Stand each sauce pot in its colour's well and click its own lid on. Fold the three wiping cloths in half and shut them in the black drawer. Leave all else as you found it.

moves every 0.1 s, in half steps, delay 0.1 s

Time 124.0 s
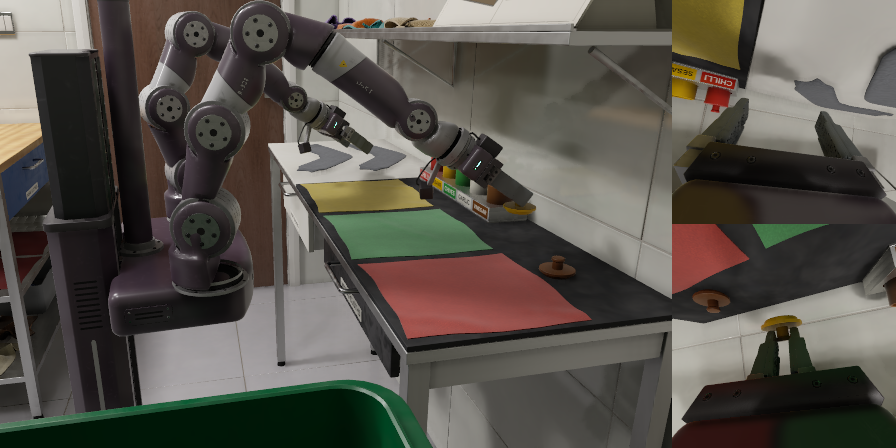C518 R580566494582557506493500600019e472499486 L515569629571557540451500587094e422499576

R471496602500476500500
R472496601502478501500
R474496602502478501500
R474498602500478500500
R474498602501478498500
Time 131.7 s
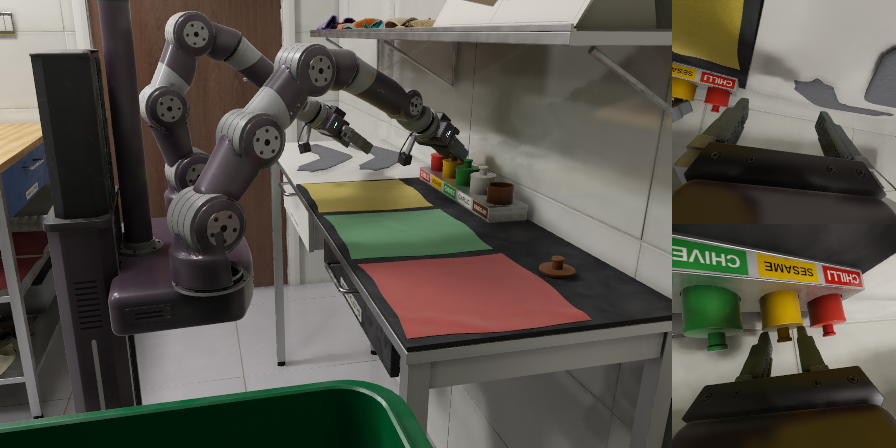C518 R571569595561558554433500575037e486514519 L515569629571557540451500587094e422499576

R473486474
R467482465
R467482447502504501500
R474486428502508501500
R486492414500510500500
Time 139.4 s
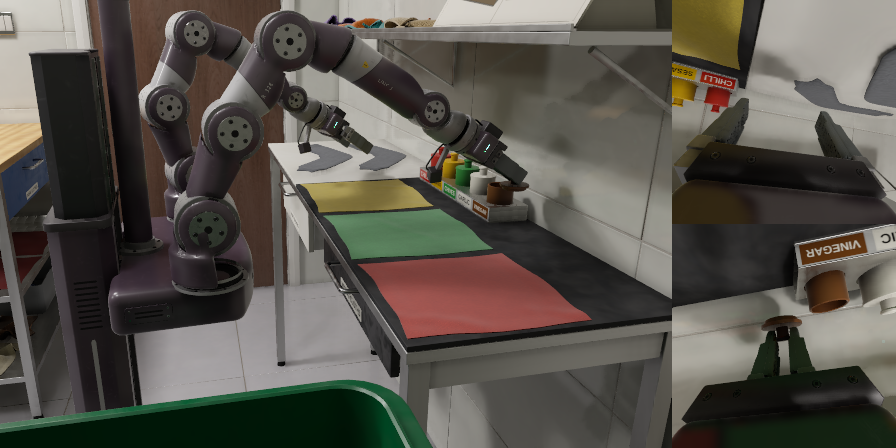C518 R587565525579557523472500596018e480502494 L515569629571557540451500587094e423499577

R490500562500488500500
R493500544503492499500
R495500527503494499500
R495500513
hold
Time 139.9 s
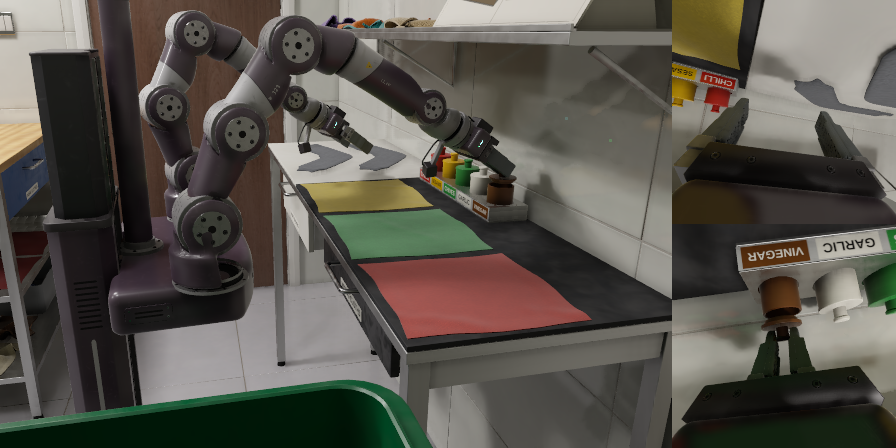C518 R585565539576557530463500593018e482503498 L515569629571557540451500587094e422499577

hold
hold
hold
R500500500498500499500
R500502500
R499504497
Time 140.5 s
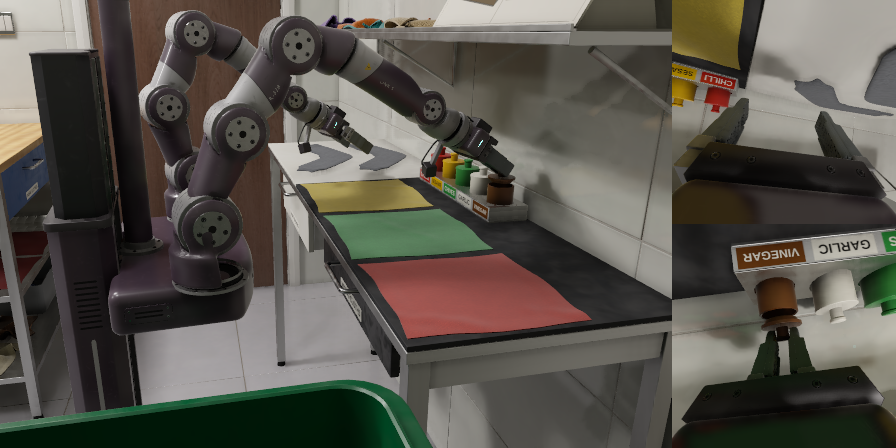C518 R585565540576557531463500593018e482503498 L515569629571557540451500587094e422499577

R499506497
R498506499500500500500
R498506499
R498504499
R498504499
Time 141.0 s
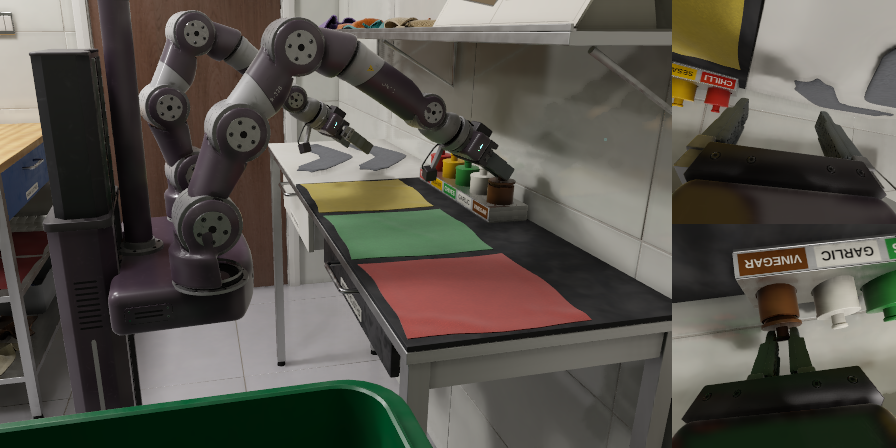C518 R585567540576557531463500593018e483504499 L515569629571557540451500587094e422499577

R498506499
R498510499
R498512499
R498516499
R500518500
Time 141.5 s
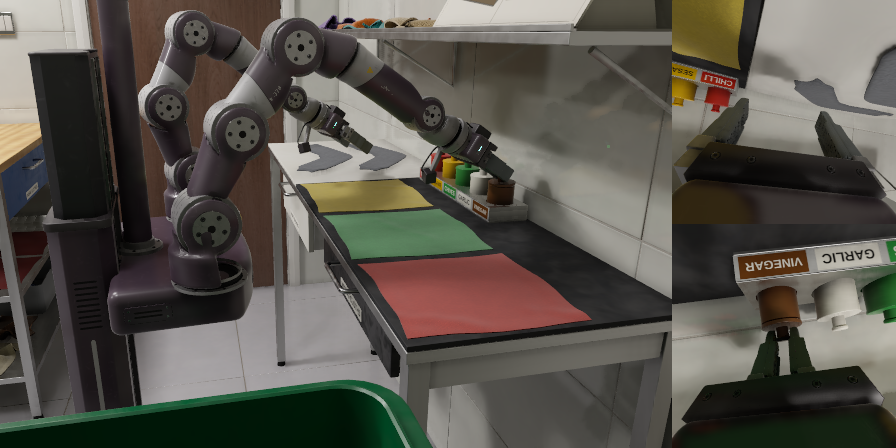C518 R585568540577556531463500593018e483504499 L515568629571557540451500587094e423499577

R500520500
R502524501
R504526502
R504530502
R504530502
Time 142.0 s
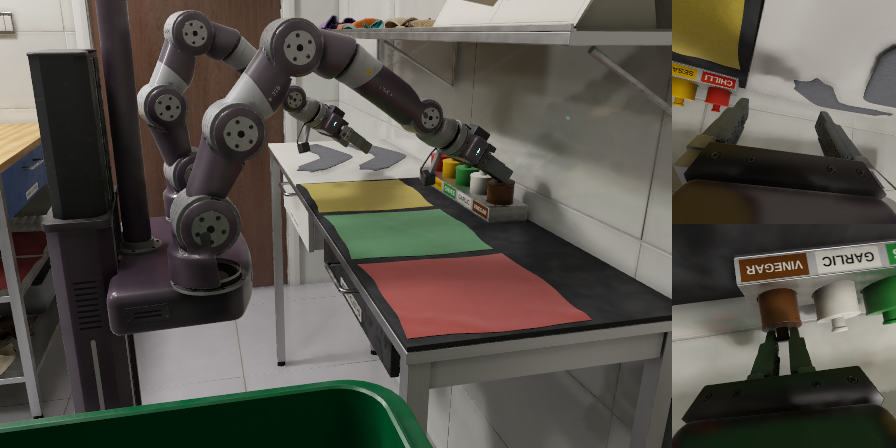C518 R585569540577555531463500593019e483504499 L514568629571557540451500587094e423499577

R504534502
R504536502
R504538502
hold
hold
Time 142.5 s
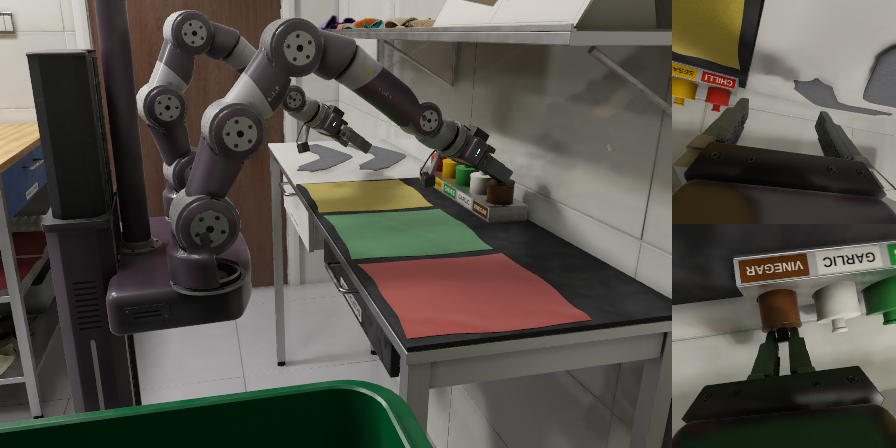C518 R585569540578554531463501593018e483504499 L514568629572557540451501587094e423499577

R504540502497500510500
R504542502
R504544502
R504546502
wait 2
R504548502
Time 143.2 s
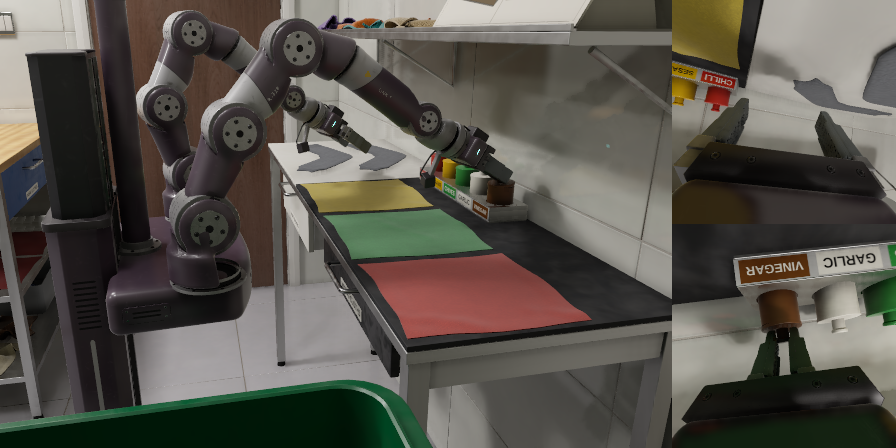C518 R585569540578554531462501593018e484505499 L514568629572557540451501587094e423499577

R504550502
R504552502
hold
R502554501
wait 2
R502546501
R502538501
R502530501
R502524501
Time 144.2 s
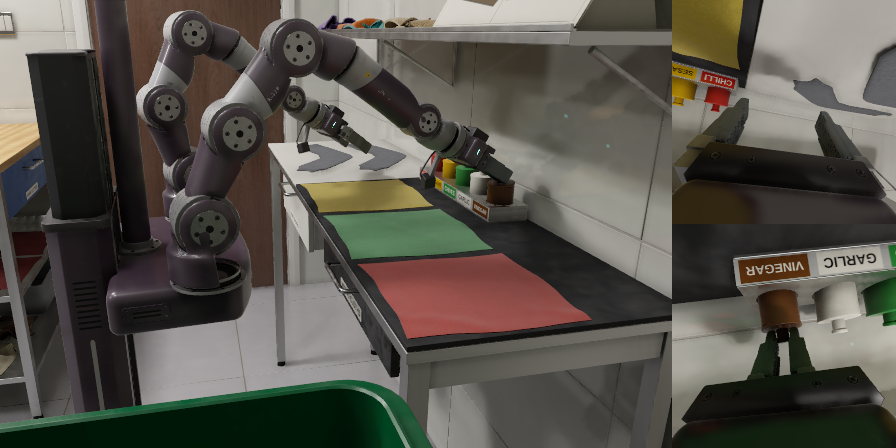C518 R585569540579553531462501593018e484505499 L514568630572557540451501587094e423499577

R502516501
R502508501
R502500501
R500492500
R498484499
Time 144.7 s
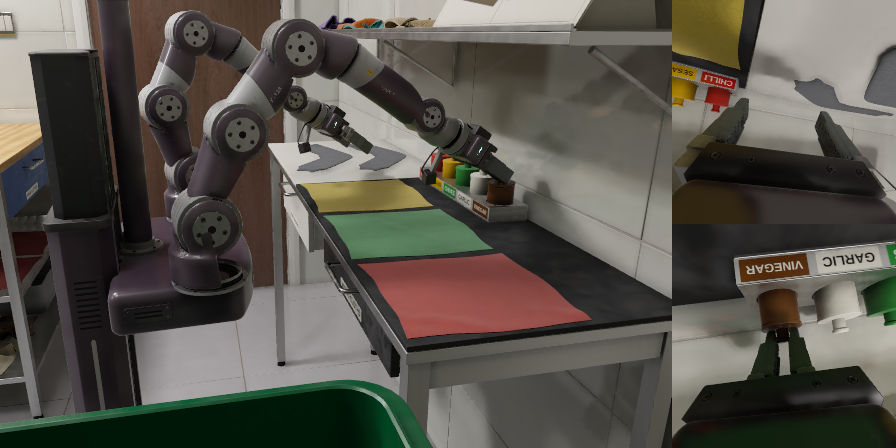C518 R585569540576557531462500593018e483504499 L515568629571557540451500587094e422499577

R498478499
hold
hold
R498498499
hold
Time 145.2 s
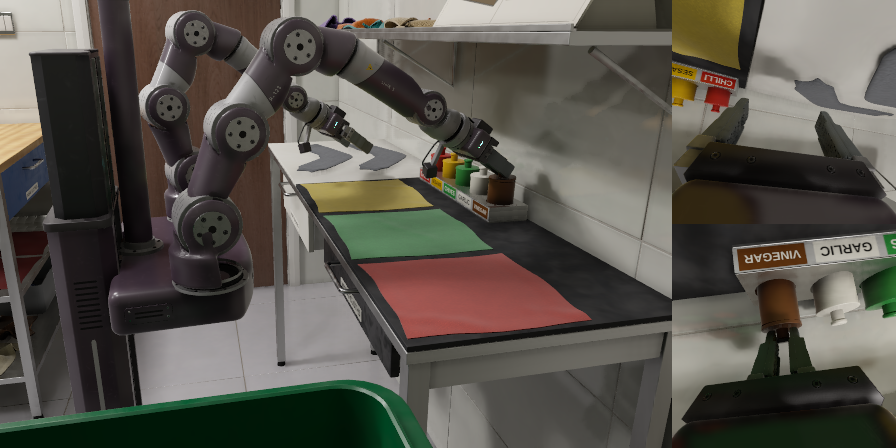C518 R585566540576558531462500593018e482504498 L515568629571557540451500587094e422499577

hold
R498502499
R498504499
R498506499
R498506499
R498506499
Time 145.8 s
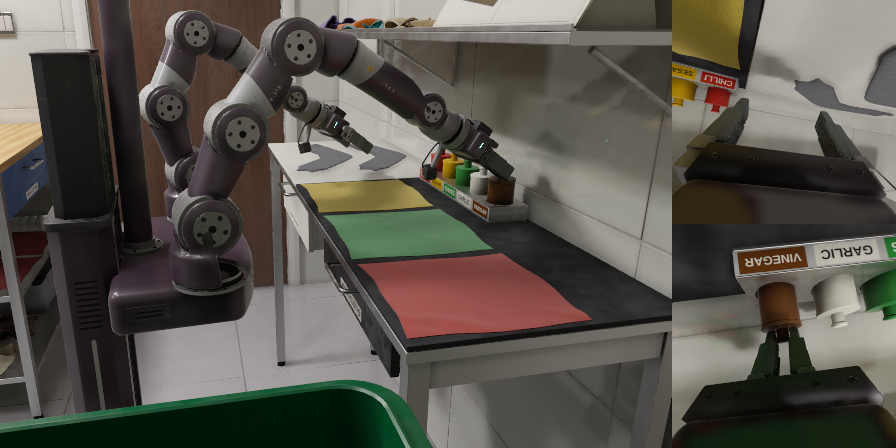C518 R585567540576558531462500593018e483504498 L515568629571557540451500587094e422499577

R498506499
R498504499
R498504499
R498506499
R498506499
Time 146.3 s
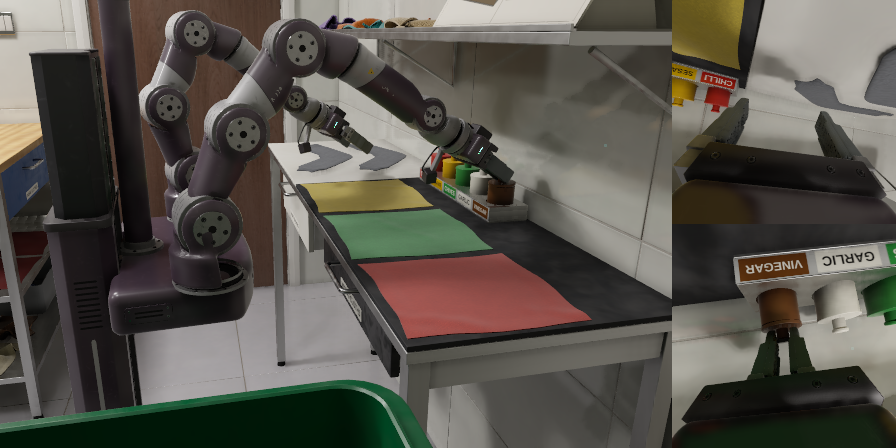C518 R585569540576557531462500593018e483504499 L515568629571557540451500587094e422499577

R498498499500500500500
hold
hold
hold
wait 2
R498498499500500500510
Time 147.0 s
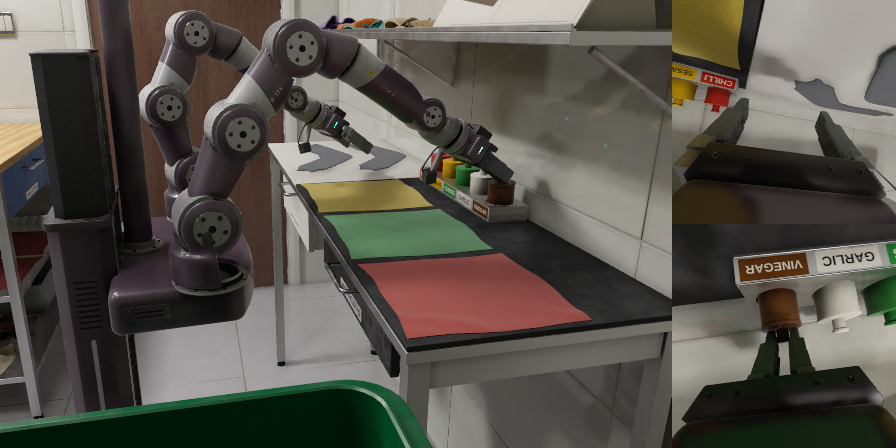C518 R585569540576557531462500593018e483504499 L515569629571557540451500587094e423499577

R498498499500500500508
hold
hold
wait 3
R501498498
R501496498
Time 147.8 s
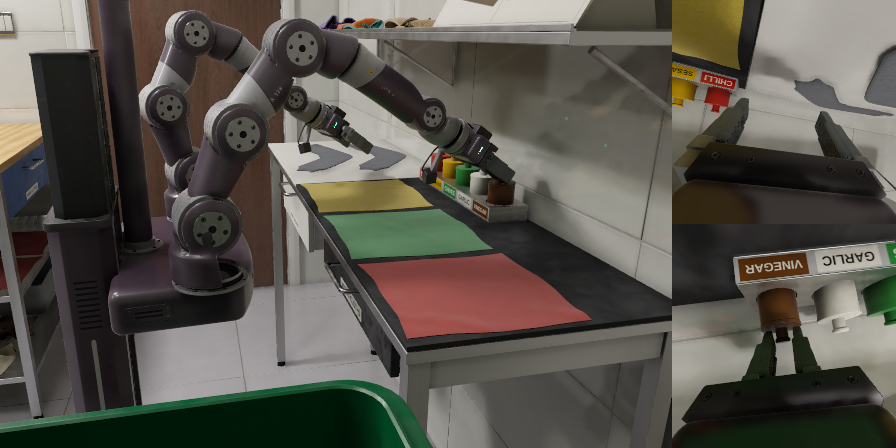C518 R585569540576557531462500593026e483504499 L515569629571557540451500587094e423499577

R503496499
R502498501
R500504500
R498506499
R496508498
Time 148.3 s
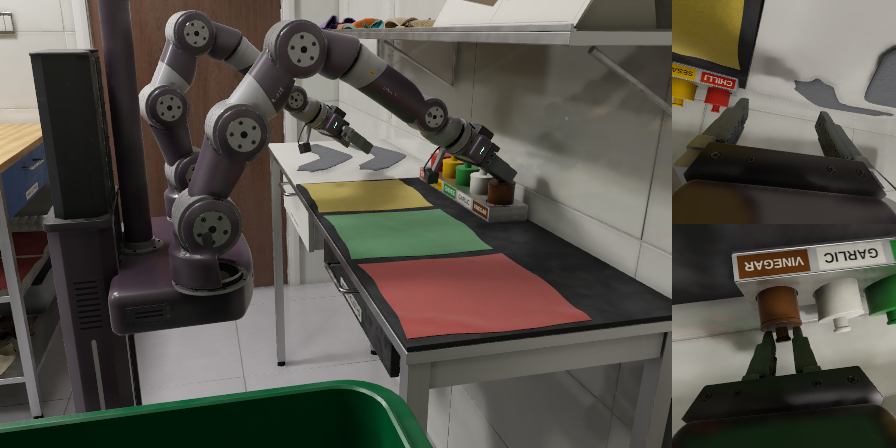C518 R586569540576557531462500593026e484505499 L515569629571557540451500587094e423499577

R498512499
R500512500
R498514499
R499518497
R499520497
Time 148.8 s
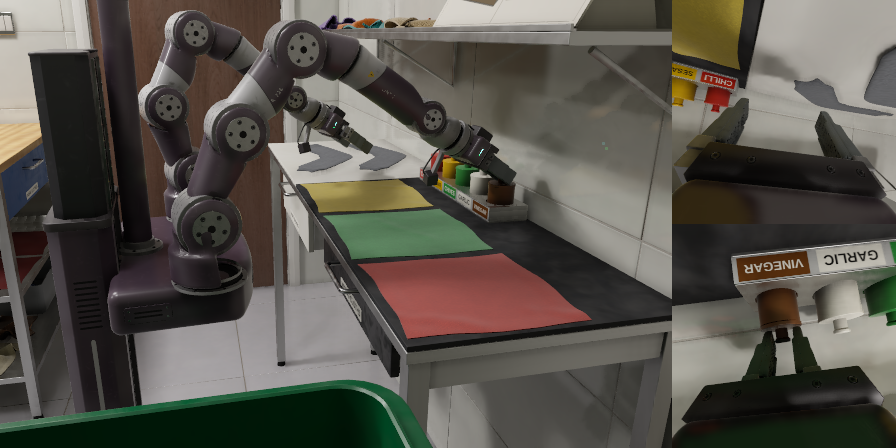C518 R586569540577556531463500593026e484505499 L515568629571557540451500587094e423499577

R499522497e504514502 Le500498500
R498524499
R499528497
R499530497
R499534497
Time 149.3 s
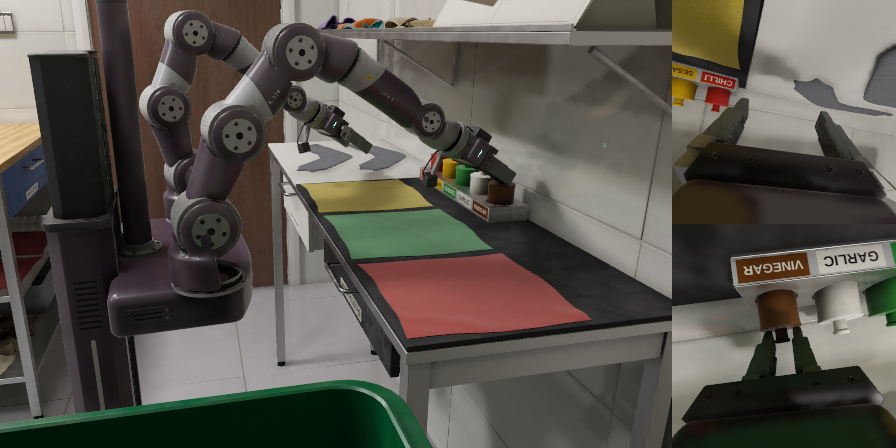C518 R586569540578555531463500593026e484506499 L514568629571557540451501587094e423499577

R501536498
hold
hold
R500530496495500509503
R500522496495500509509
R500508496
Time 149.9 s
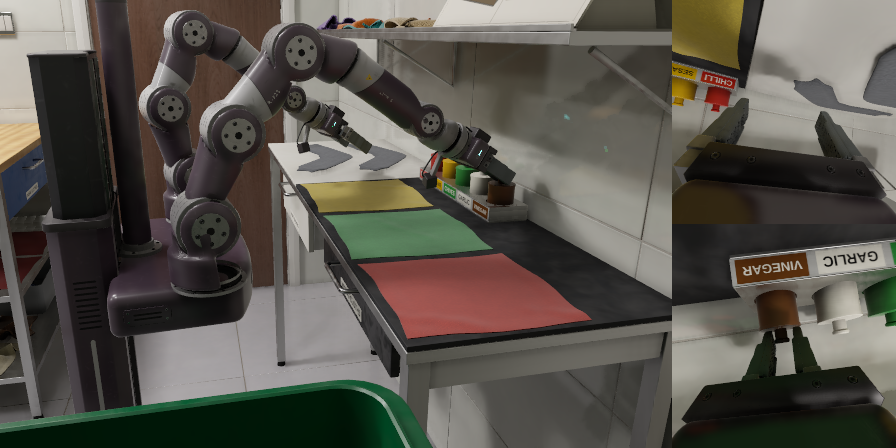C518 R586569540578554531463500593029e484506499 L514568629572557540451501587094e423499577

R497494496496500507505
R482484491498500504500
R464474483500500500505
R450476479
R447482477
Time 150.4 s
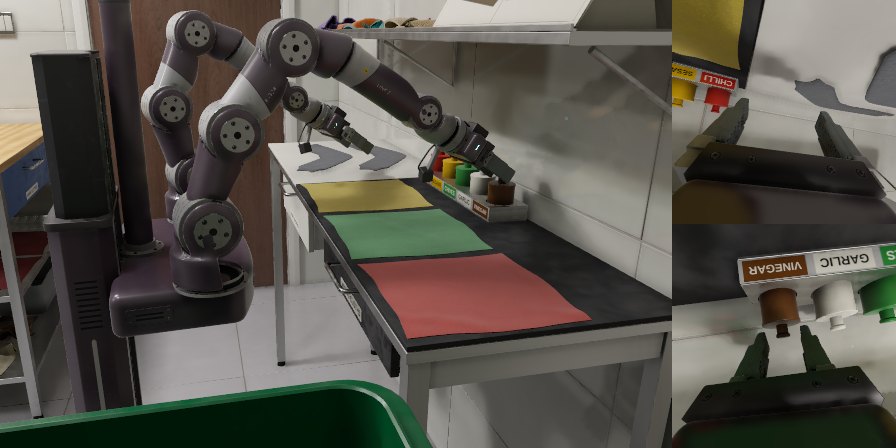C518 R582567539576557531463500593045e479503497 L515569629571558540451500587094e423499577

R447490477
R448494475
R448496475 L498498499
R451498477499502502500
R459500479
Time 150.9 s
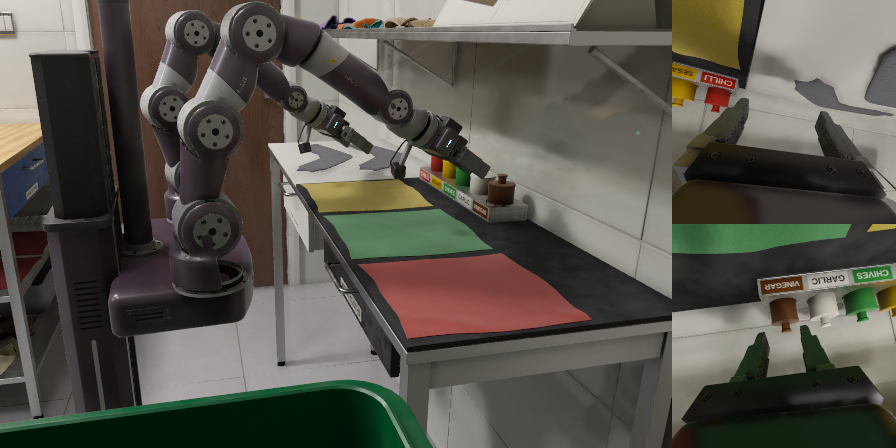C518 R568564532576557530463500593045e467498492 L515568629571557540451500587094e423499577

R468500483
R477498488500500500500
R486498493
R493500496
hold
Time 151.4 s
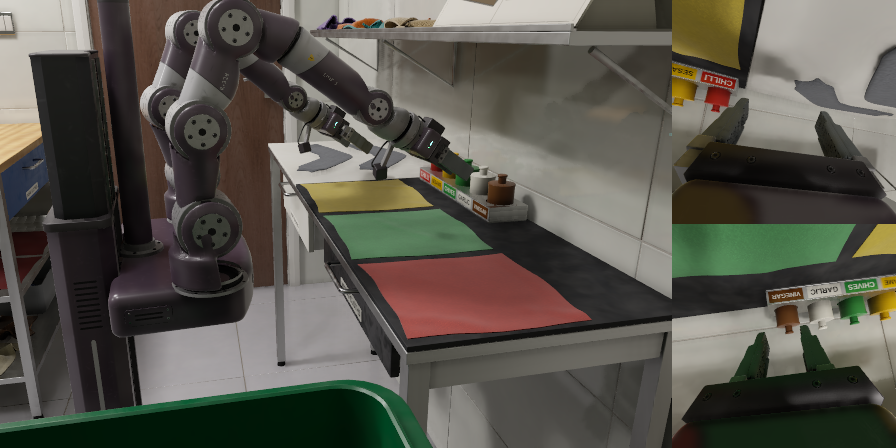C518 R560564529576557530463501593045e460497489 L515568629571557540451500587094e423499577

R498498499
hold
hold
B494501499
B483504498
B470507496
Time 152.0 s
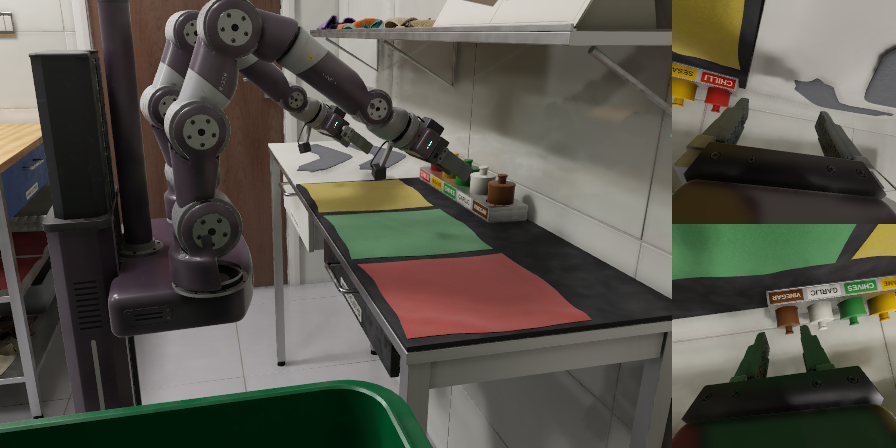C518 R560564528576558530464500593045e458497489 L515569629571558540451500587094e422499576

B459510495
B450512494
B444513493
B439514492
B436515492
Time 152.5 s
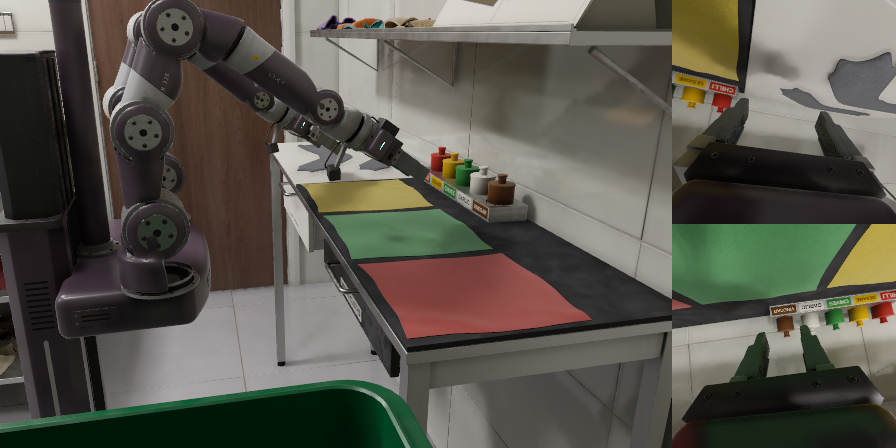C518 R536564524577557528465500594045e434497487 L493568626572557539452500588094e399499575

B438515492
B441514492
B447512493
B454510495
B464508496
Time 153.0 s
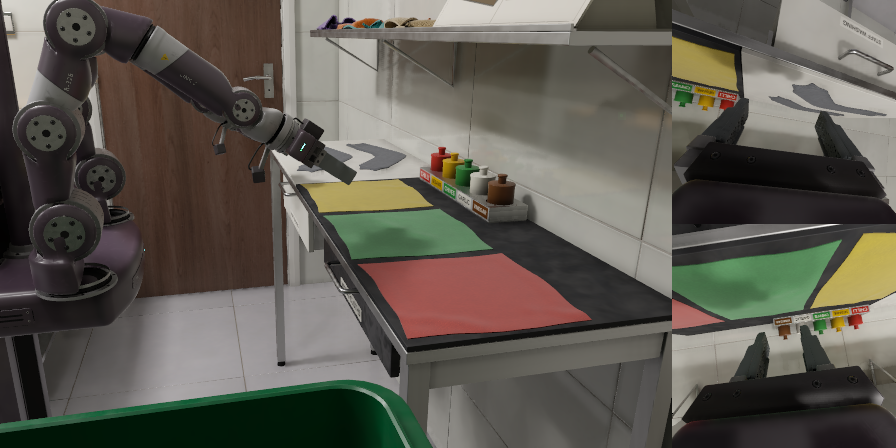C518 R503563519578557526468501595045e401497484 L463568622573557537455501589094e368499573

B476506497
B488503498
hold
hold
hold
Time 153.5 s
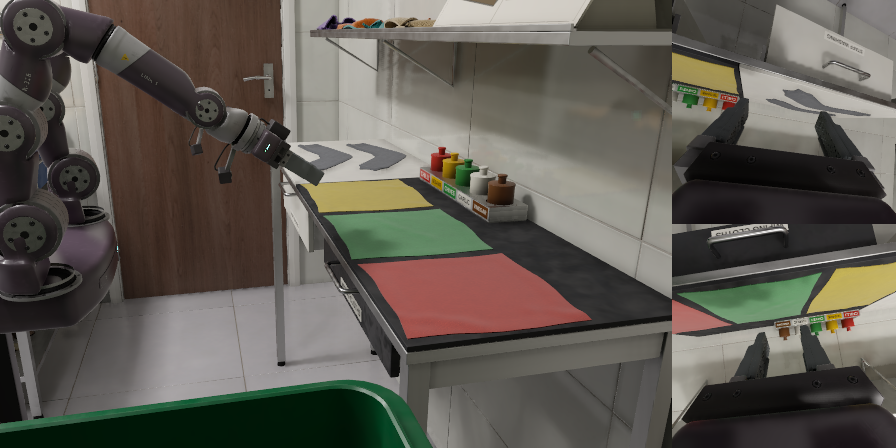C518 R491564517578557525469501595045e389497484 L452568620574557536456501590094e357499573

hold
hold
hold
hold
hold
hold
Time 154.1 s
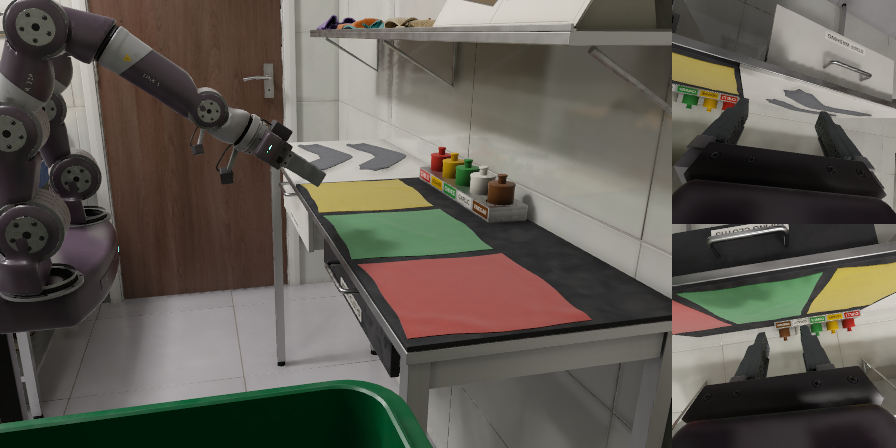C518 R492564517578557525469500595045e389497484 L452568620574557536456500590094e357499573

hold
Re505492502 Le505492502
R498500499e507486503 L498500499e507488503
Re512480503 Le509488504
Re514480504 Le511484505
R500500500e512482503 Le511484505
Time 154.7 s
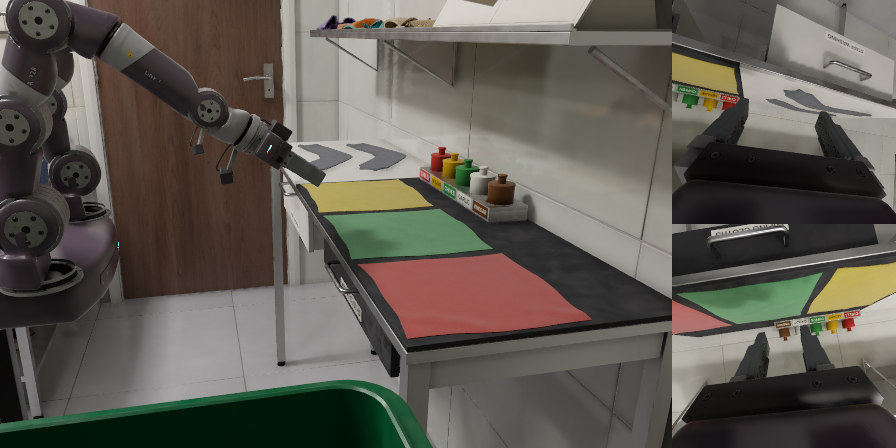C518 R492564517578557525469501595045e390494484 L452569620574557536456500590094e358497574

Re514480504 Le513480506
Re515478505 Le516478507
R498500499e517476506 Le518478508
Re517476506 Le518478508
Re519478506 Le519478511
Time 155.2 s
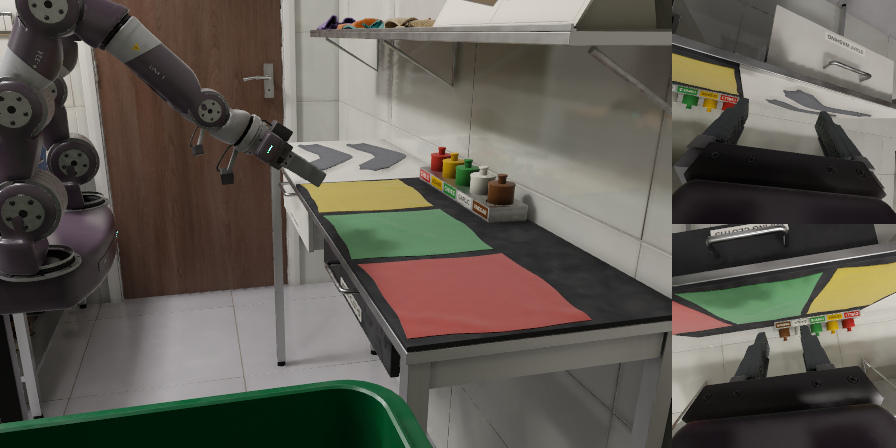C518 R492564517578557525469500595045e394489485 L452569620574557536456500590094e362491575

Re519478506 Le519478511
Re519478506 Le519478511
Re519480506 Le519480511
R498500499e519482506 Le517482510
Re517484506 Le517484510
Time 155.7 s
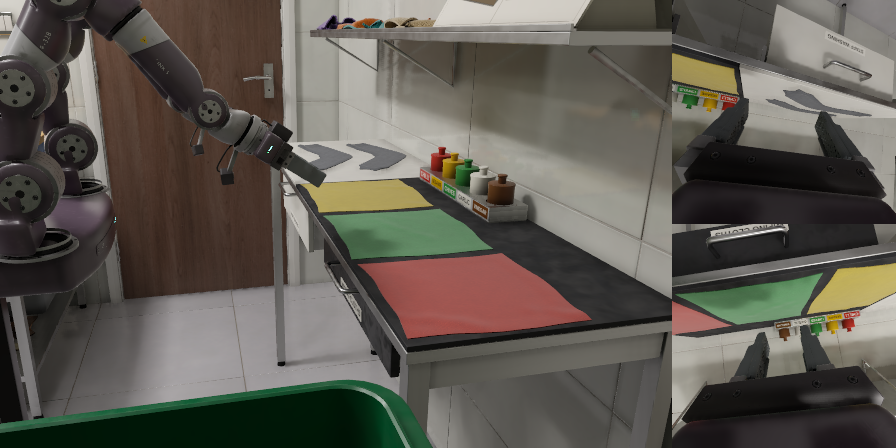C518 R492564517578557525469501595045e399483487 L452569620574557536456500590094e367485578

Re517484506 Le516484509
R499498502e517484506 Le516486509
Re515486505 Le516486509
R498500499e514488504 Le514488508
Re513488501 Le512490508
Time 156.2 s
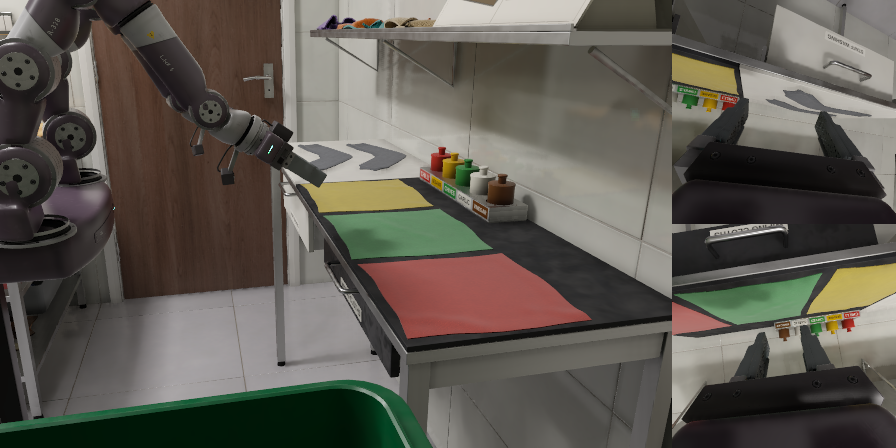C518 R492564517578558525469501595045e403479488 L452569620574557536456500590094e372481580

Re512488503 Le512490508
Re512490503 Le512490508
Re512490503 Le510492507
Re510490502 Le510492507
Re510492502 Le510492507
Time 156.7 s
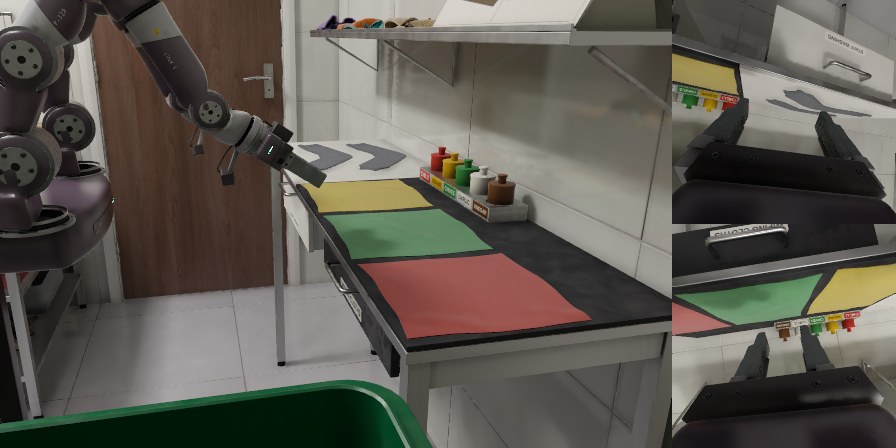C518 R492564517578557525469501595045e406476489 L453569620574557536456500590094e375478582

Re510492502 Le508494506
Re510492502 Le508494506
Re508494501 Le508494506
Re506494501 Le506494505
Re506496501 Le506496505
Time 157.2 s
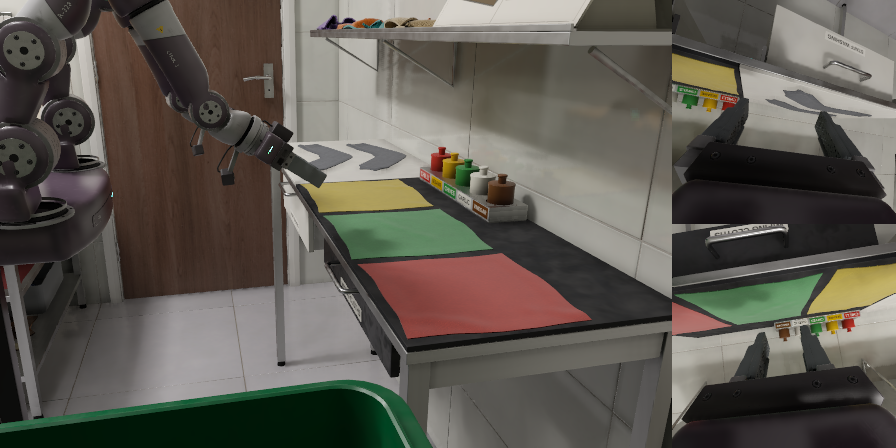C518 R492564517578558525469501595045e409474490 L452569620573557536456500590094e377477583

Re506496501 Le505496504
Re506496501 Le505496504
Re506496501 Le505496504
Re506496501 Le505496504
Re504496500 Le505496504
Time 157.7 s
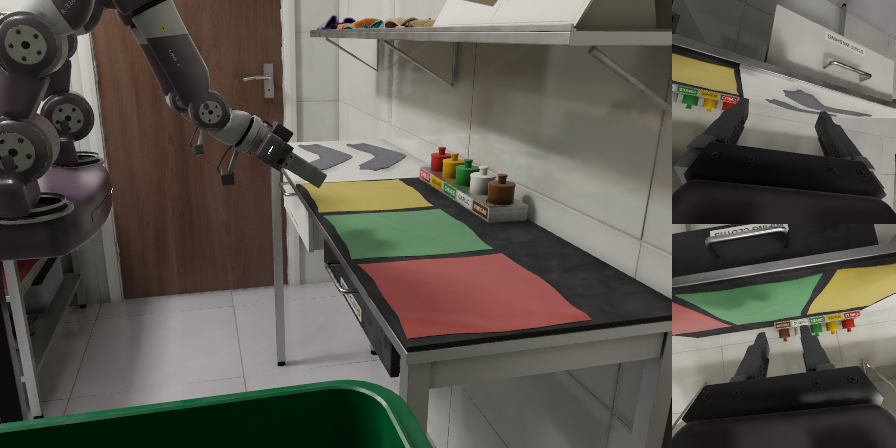C518 R492564517578558525469501595045e411473491 L453569620574557536456500590094e379475584

Re504496500 Le504498502
Re504496500 Le504498502
Re504496500 Le503498503
Re504498500 Le503498503
Re503498499 Le504498502
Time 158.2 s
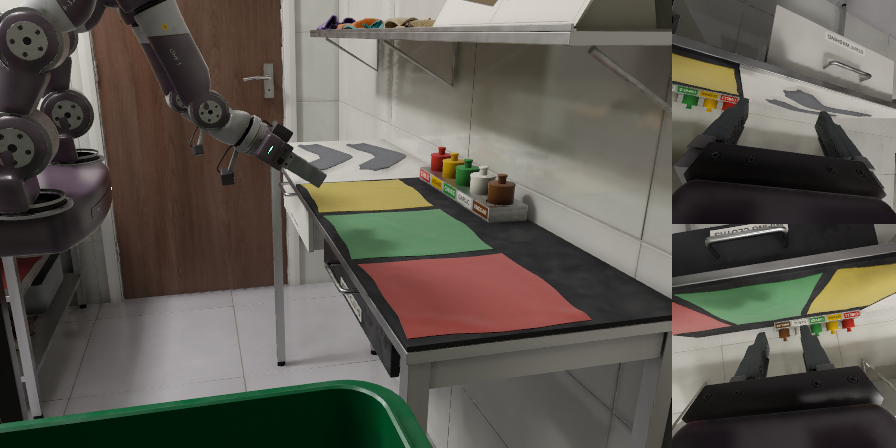C518 R492564517578557525469501595045e412472491 L452569620574557536456500590094e380475585

Re503498499 Le502498501
Re503498499 Le502498501
Re503498499 Le502498501
Re503498499 Le502498501
Re503498499 Le502498501
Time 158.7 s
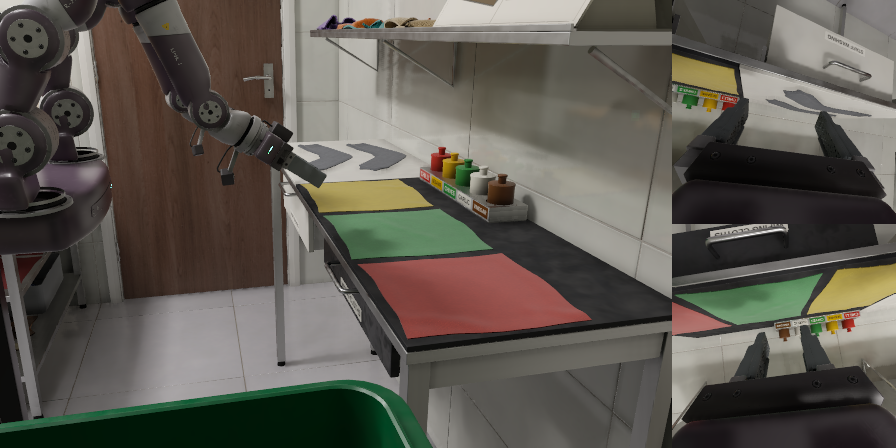C518 R492564517578558525469501595045e413471491 L452569620573557536456500590094e381474585

Re503498499 Le502498501
Re503498499 Le502498501
Re503498499 Le502498501
Re510494502 Le513494506
Re517490506
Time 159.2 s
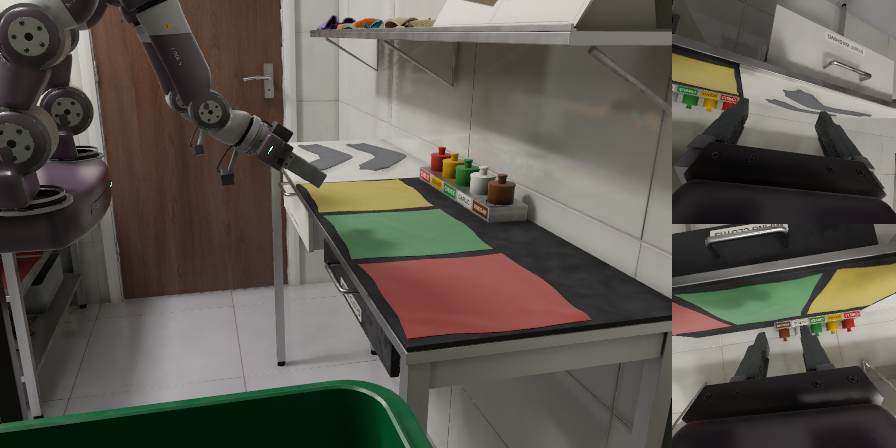C518 R492564517578557525469501595045e413471491 L452569620574557536456500590094e382474585

R500498500
hold
hold
hold
hold
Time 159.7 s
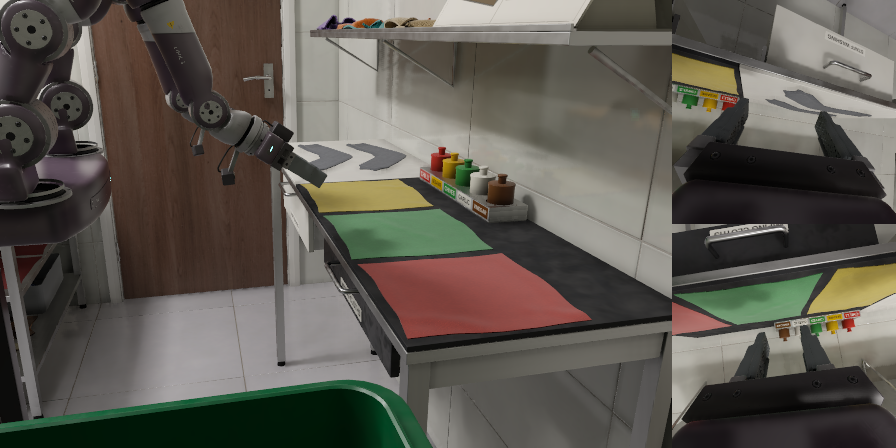C518 R492564517578557525469501595045e415470492 L452569620574557536456500590094e384473586

hold
hold
L499498497
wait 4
R498500499
R498498499
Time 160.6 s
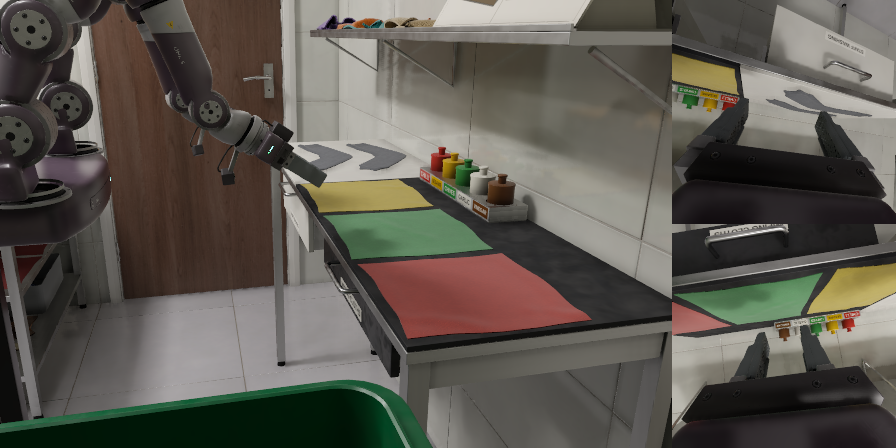C518 R492564517578557525469501595045e415470492 L453569620573557536456500590094e384473586

hold
hold
hold
R496502498496498498500
R494506495492494494500
R489514491486490492500
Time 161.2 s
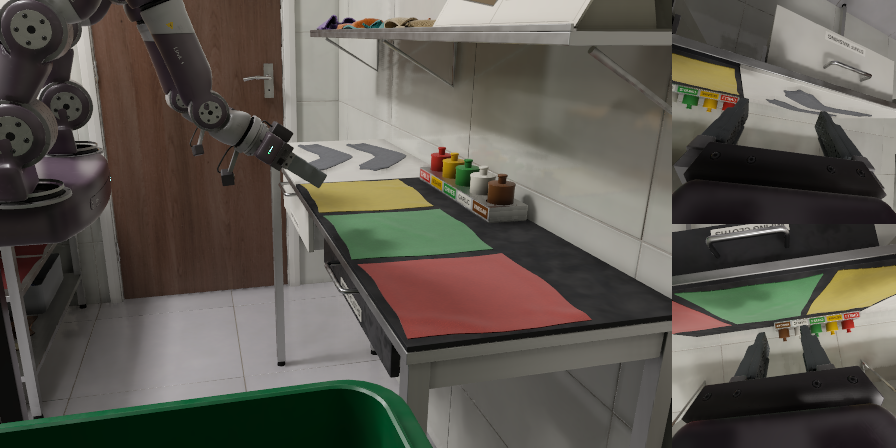C518 R492565517578557525468503595045e415470492 L453569620573557536456500590094e384473586

R485518489481488489500
R483520488477486488500
R482524486475484487500
R482526486474482484500
R482526486474484484497
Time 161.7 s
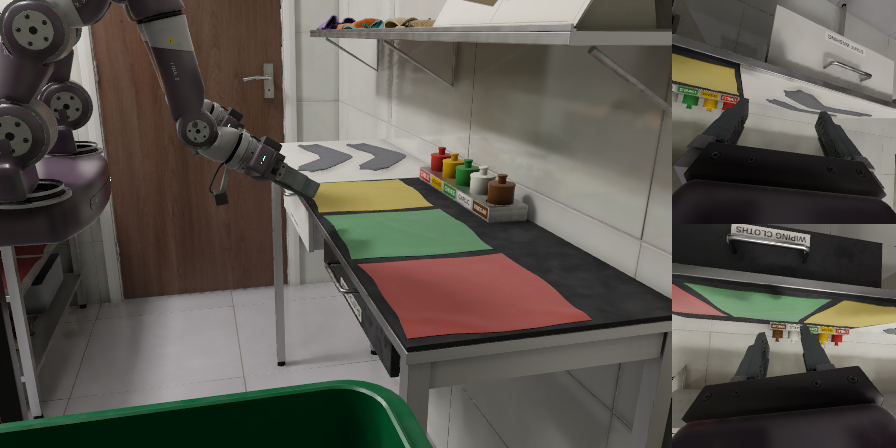C518 R488570513581553524457525587045e419473493 L453569620573557536456500590094e384473586

R482524486475484487500
R482524487475484487500
R482524487474484484500
R482524486474484484500
R486526487473484486500
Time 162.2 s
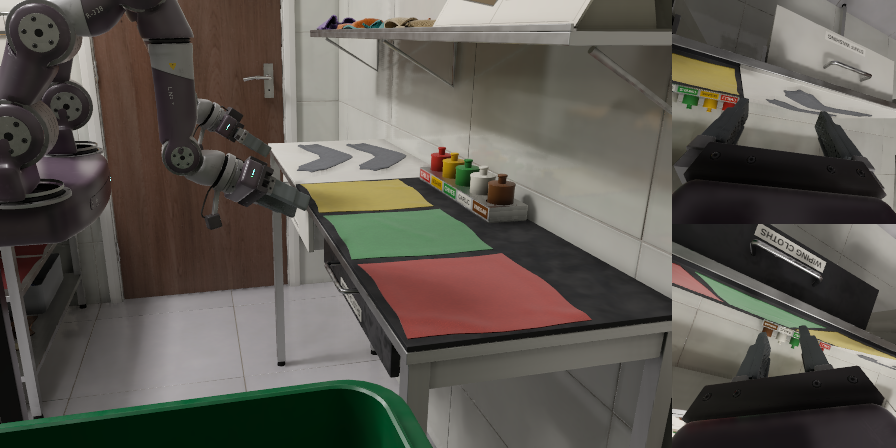C518 R483577510584548525450551570042e425480493 L453569620573557536456500590094e384473586

R493526490473488486500
R496528489473488488500
R498528490471488487500
R500526491472490485500
R500526491472490485500
